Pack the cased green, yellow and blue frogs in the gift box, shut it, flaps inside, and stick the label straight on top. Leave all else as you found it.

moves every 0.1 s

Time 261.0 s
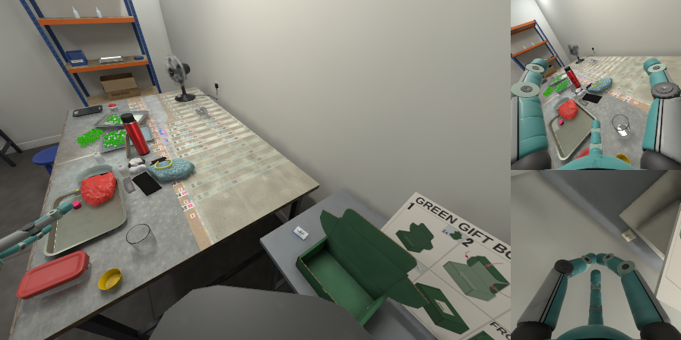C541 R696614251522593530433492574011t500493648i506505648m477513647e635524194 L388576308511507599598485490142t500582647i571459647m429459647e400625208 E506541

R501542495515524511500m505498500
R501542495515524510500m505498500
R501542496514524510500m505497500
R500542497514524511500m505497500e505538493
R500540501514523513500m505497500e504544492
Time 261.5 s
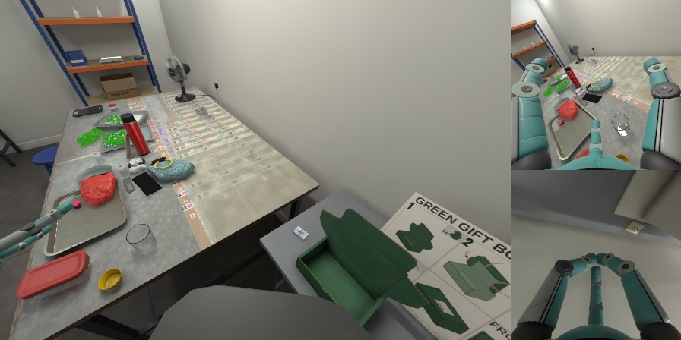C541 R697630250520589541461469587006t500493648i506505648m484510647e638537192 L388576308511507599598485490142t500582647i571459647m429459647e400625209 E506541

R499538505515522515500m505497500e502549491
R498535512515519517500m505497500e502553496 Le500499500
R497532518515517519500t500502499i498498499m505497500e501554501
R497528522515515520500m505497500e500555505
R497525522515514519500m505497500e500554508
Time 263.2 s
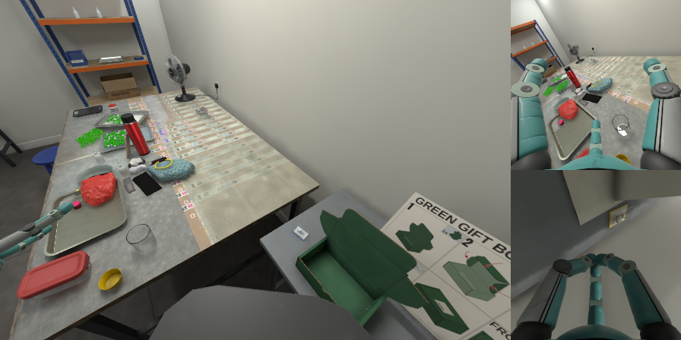C541 R694652262503575566522435573000t500493647i505505647m492504647e638574195 L388576308511507599598485490142t500582647i571459647m429459647e400625208 E506541

R491507517507512518500e496527509
R491508518508513519500t500504498e494533510
R489508521507511519500i495497497e491537512
R487508524506509519500e491539517
R485507527504505518500e493537524
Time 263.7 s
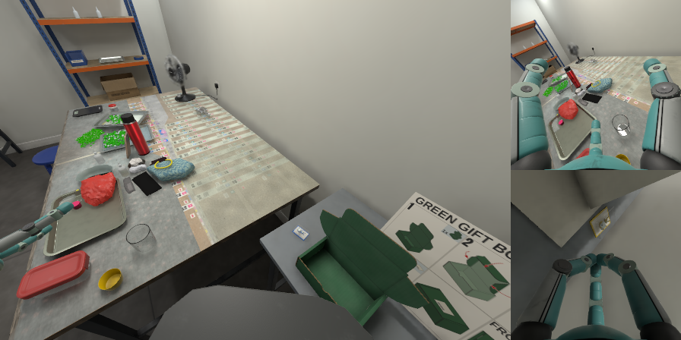C541 R690655270495568573550438561000t500493647i505505647m492504647e635587199 L388576308511507599598485490142t500582647i571459647m429459647e400625208 E506541

R484506528502501516500e495532529
R484505527501499514500e497526532
R485504526500497511500e497522531
R487504522500497508500e497517527
R489503518i495497497e497513518
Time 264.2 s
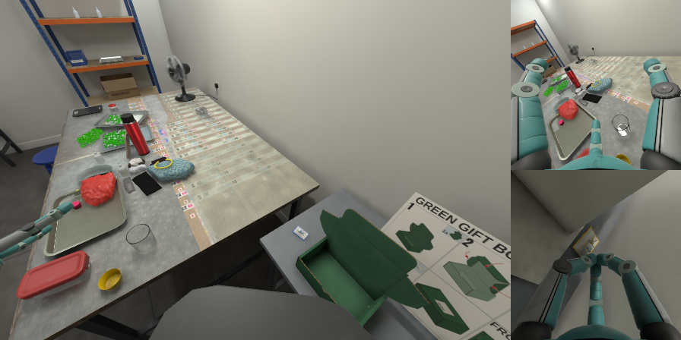C541 R684658281482565574561448560000t500493647i505505647m492504647e633598211 L388576308511507599598485490142t500582647i571459647m429459647e400625208 E506541

R492501512500498502500
R494500507
hold
Rt500503498
hold
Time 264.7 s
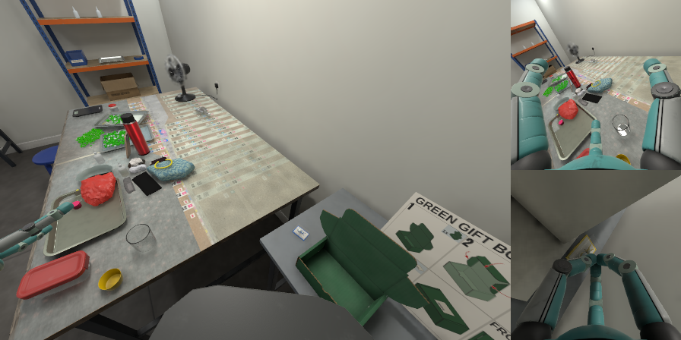C541 R682659285479564574560449561000t500493646i505505647m492504646e633600214 L388576308511507599598485490142t500582647i571459647m429459647e400625208 E506541

R500498499
Ri495498497
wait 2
R499500499
R499502499
R499504499
R499504500
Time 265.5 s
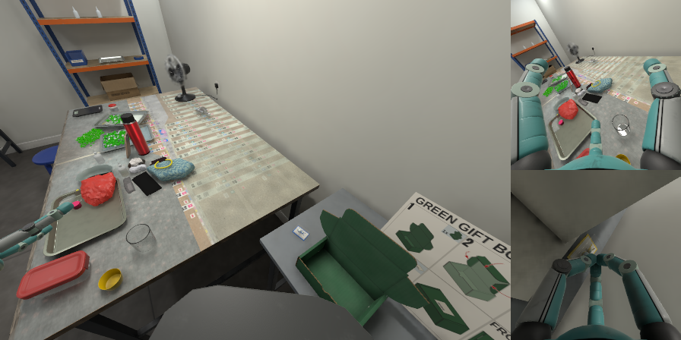C541 R682660284480564574560449561000t500493646i505505647m492504646e633601214 L388576308511507599598485490142t500582647i571459647m429459647e400625208 E506541

R499503500
R499503499t500514491i481489486m519489487
R500502497t500525482i469482470m532482472
R502501495t500529475i463479459m537479461
R503500494t500529477i464478460m536479462
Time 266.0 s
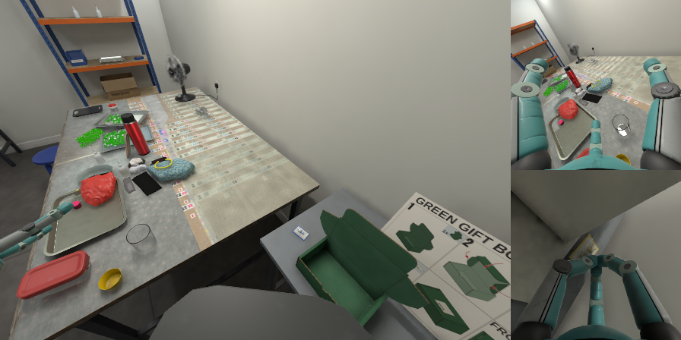C541 R682661284480564574560449561000t500496644i504505646m494504646e633601215 L388576308511507599598485490142t500582647i571459647m429459647e400625208 E506541

R503500493
R502500495t500529478
Ri464477461
R500500498i463476460
Rt500529477
hold
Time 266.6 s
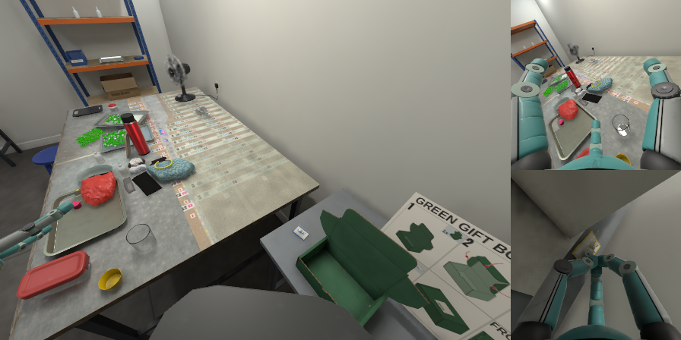C541 R684661283480564574560449561000t500497644i504506646m494504646e633600216 L388576308511507599598485490142t500582647i571459647m429459647e400625208 E506541

Rt500530477
R499496499500499500500t500527480i466477464m533480467
R497492499499498499500t500512491i481486483m519488484
R494489498498494497500t500493500i502498497m499500498e499499494
R490490498498490495500t500487502i511503501m492504501e499501496
R487492497497487494500i510504501e498505500
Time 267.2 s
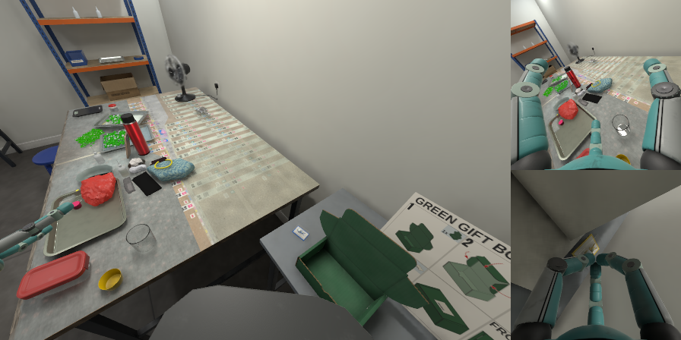C541 R682659282477566572556448565003t500490645i507505645m491505645e633600214 L388576308511507599598485490142t500582647i571459647m429459647e400625208 E506541

R487495498497486494500m494504502e499503502
R488495498497487495500e500501502
R490496498497489496500
R493496498498493497500
R496498499499496498500
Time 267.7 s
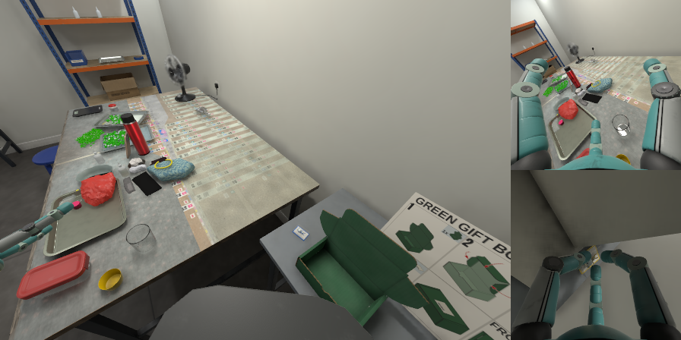C541 R677658281470571564540448576017t500483647i515509646m486508647e633601214 L388576308511507599598485490142t500582647i571459647m429459647e400625208 E506541

R498498499
hold
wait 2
Ri503502500m490506500
Rm488507500
Rm486508502
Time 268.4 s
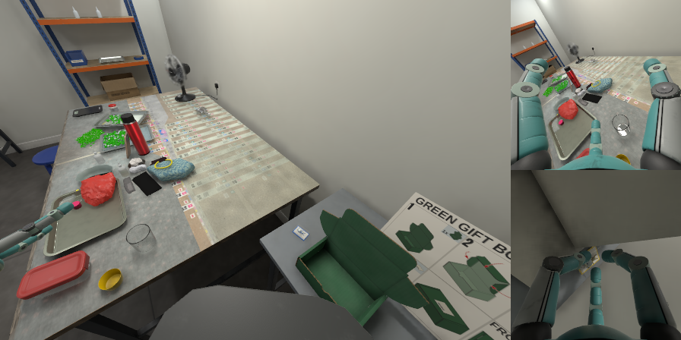C541 R677658281470571564539448576024t500483647i517510646m479512647e633601214 L388576308511507599598485490142t500582647i571459647m429459647e400625208 E506541

Rm484509502
Ri501500500m484509501
Rm485509499
Rm486508498
hold
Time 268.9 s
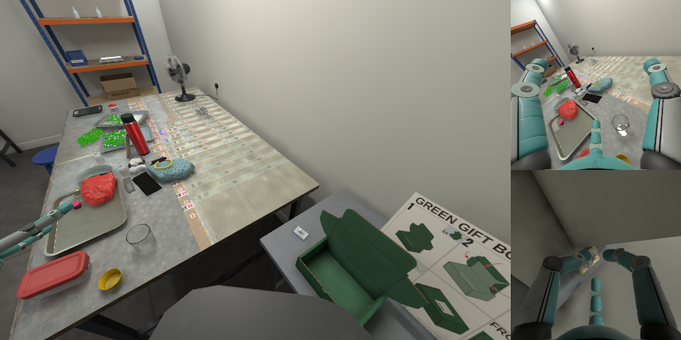C541 R677658281470571564539448576042t500483647i518510647m456525648e633601214 L388576308511507599598485490142t500582647i571459647m429459647e400625208 E506541

Rm495503499
hold
hold
R499500500
R499502500
R498504500
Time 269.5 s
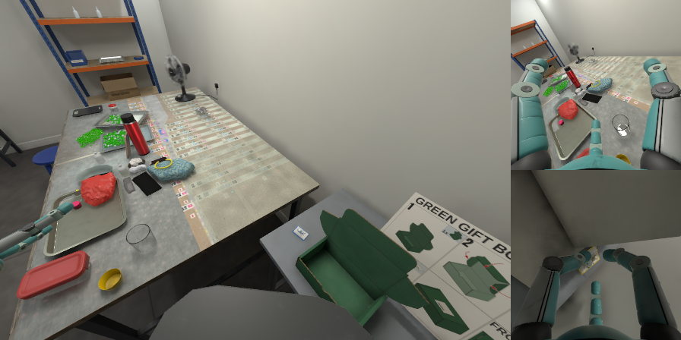C541 R677658281470571564539448576046t500483647i518510647m452528647e633601215 L388576308511507599598485490142t500582647i571459647m429459647e400625208 E506541

R498506501
R498506501
R499506501
R499506501
R499506501
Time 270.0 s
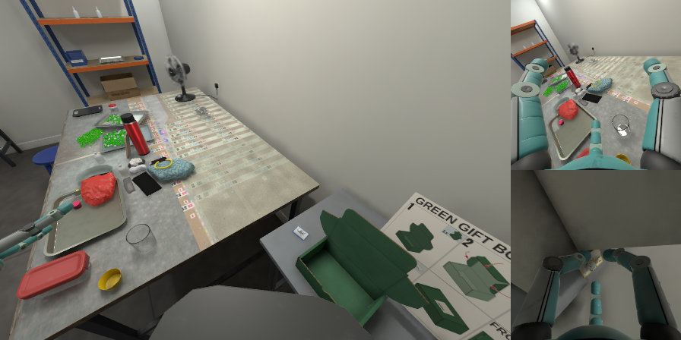C541 R677661282470571564539448576046t500483647i518510647m452528647e632602217 L388576308511507599598485490142t500582647i571459647m429459647e400625208 E506541

R498505500
hold
hold
hold
hold
Rm513493500
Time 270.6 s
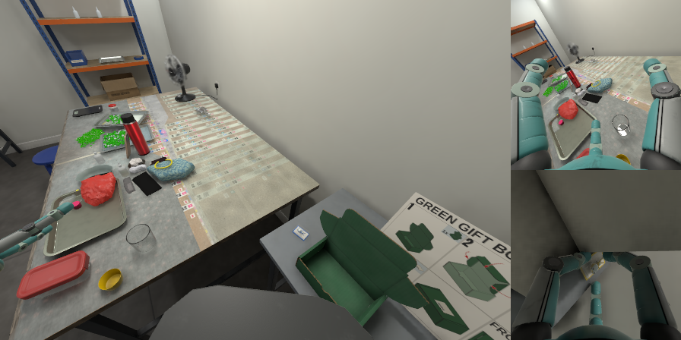C541 R677663282470571564539448576046t500483647i518510647m452528647e632603217 L388576308511507599598485490142t500582647i571459647m429459647e400625208 E506541

hold
hold
hold
Rt500499500m503497500
Rm504496499
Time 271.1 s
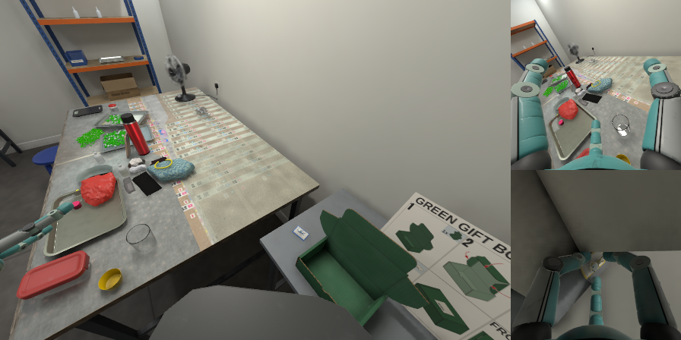C541 R677663282470571564539448576038t500483647i518510647m463522647e632603217 L388576308511507599598485490142t500582647i571459647m429459647e400625208 E506541

Rm505495498
Rt500499499m506495498
Rm506495498
Rm506495499
hold
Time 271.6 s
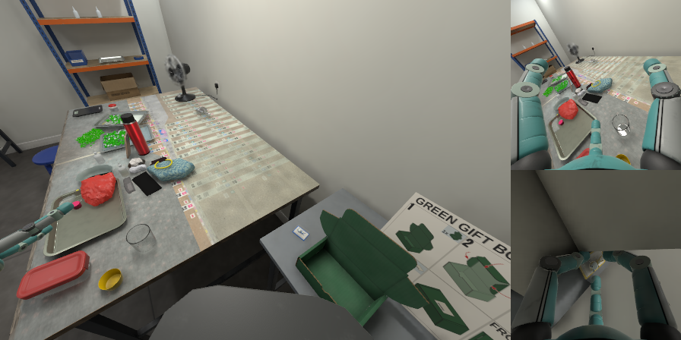C541 R677662282470571564539448576037t500481646i518510647m465520646e632603217 L388576308511507599598485490142t500582647i571459647m429459647e400625208 E506541

hold
R504498493500502500500
R508498487500504500500
R513497482500508500500
R514498479500512500500
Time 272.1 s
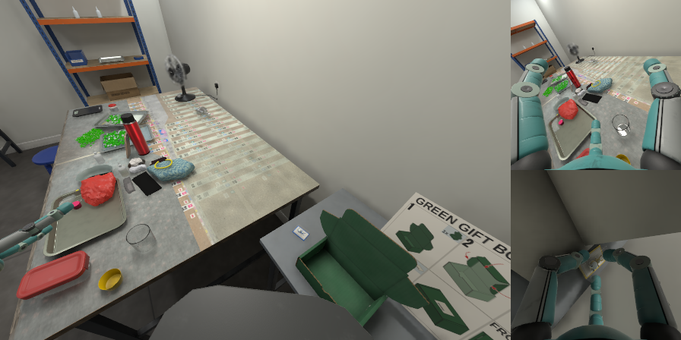C541 R680662278473571565543448574037t500480646i518510647m466520646e632602216 L388576308511507599598485490142t500582647i571459647m429459647e400625208 E506541

R515498478500516500500
R515498476500518500500
R515498475500520500500
R515498475500521500500
R514499474500521500500
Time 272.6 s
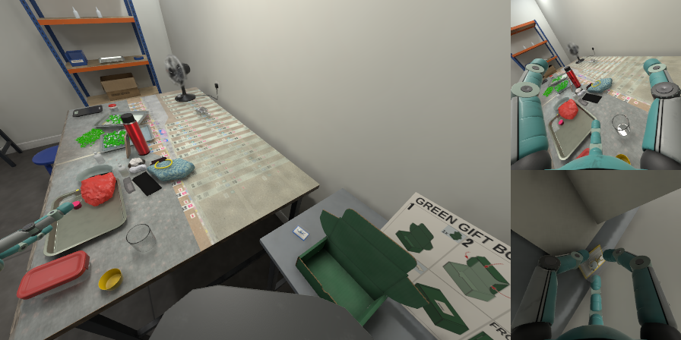C541 R687662269491571570561448560037t500480646i518510647m466520646e629603205 L388576308511507599598485490142t500582647i571459647m429459647e400625208 E506541

R513498475500521499500
R512498474500521499500
R511498474500521499500
R512498474501521500500
R511499474501520500500
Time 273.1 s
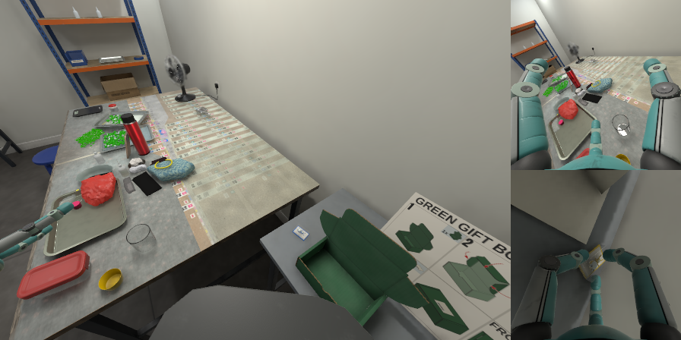C541 R693662259512571569576448540037t500479646i518510647m466519646e622605193 L388576308511507599598485490142t500582647i571459647m429459647e400625208 E506541

R509499475500520500500
R507499475500521500500
R504499475500521500500
R503499474500521499500
R502498474500521499500
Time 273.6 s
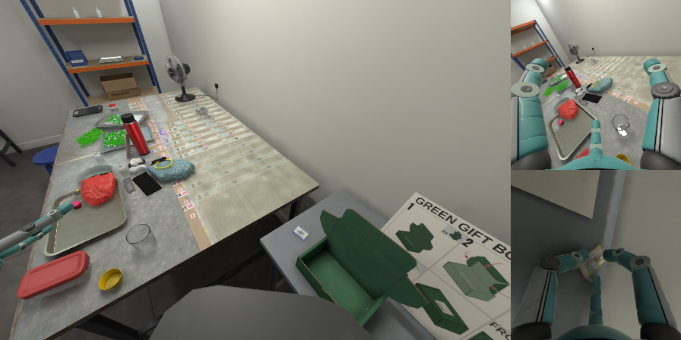C541 R696662248532571563584448516037t500480646i518510647m466519646e616605184 L388576308511507599598485490142t500582647i571459647m429459647e400625208 E506541

R503498475500521499500
R503498476500520500500
R502499477500519500500e489493482
R502499480500516500500e493491484
R501500485500512499500e496491487
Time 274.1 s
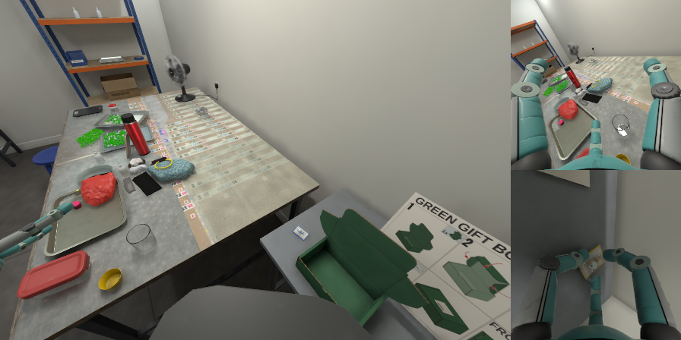C541 R698662238547571552585448493037t500479646i518510647m466519646e611603176 L388576308511507599598485490142t500582647i571459647m429459647e400625209 E506541

R500500491
hold
R499499498500501500500
hold
hold
hold
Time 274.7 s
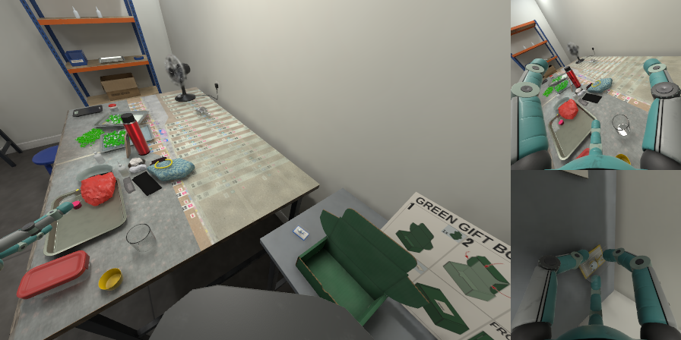C541 R698662237550571550585448490037t500480646i518510647m466519646e610601173 L388576308511507599598485490142t500582647i571459647m429459647e400625209 E506541

Rt500513501i491495501m479512500
Rt500512502
Ri490494500m479512499
R500499501t500503500m488507498
Ri497498499m498502500
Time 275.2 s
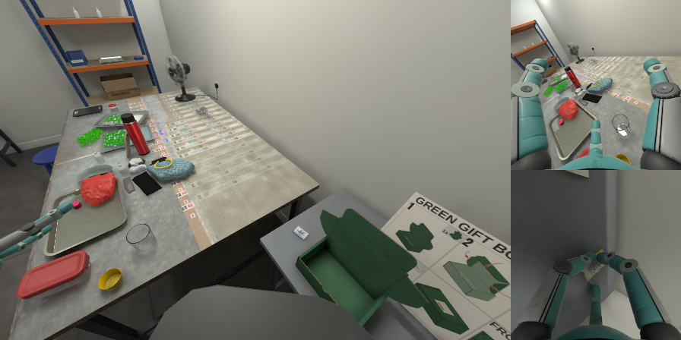C541 R698662237550571550585448490040t500491648i508504647m442533646e610601173 L388576308511507599598485490142t500582647i571459647m429459647e400625209 E506541

Rm503499500
Rm504498501
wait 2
Rm501499500
hold
R500499501
hold
